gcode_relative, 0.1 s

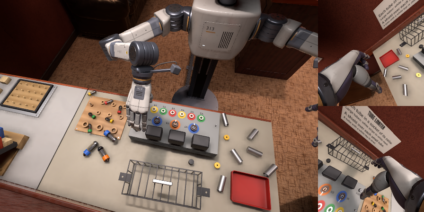R 595 -231 303, 0 0 -100, 100 0 0, 96, tips 15 -12 123, 21 106 124, 4 106 125, -13 107 122, -28 104 102. L 550 297 356, 0 0 -100, -100 0 0, 79, tips 15 12 123, 17 -106 124, 4 -59 109, -13 -64 114, -26 -77 109. Base. Camera 837 -103 854, -45 -14 -88, -23 97 -4

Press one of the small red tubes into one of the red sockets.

T2 G91 G1 X0.0 Y0.0 Z0.0 A0.0 B0.0 C0.0 S71.3
T2 M100 (middle) 0.8 0.8 -2.3
T2 M100 (ring) 0.9 -0.4 -6.4
T2 M100 (little) -0.6 -2.1 -15.2
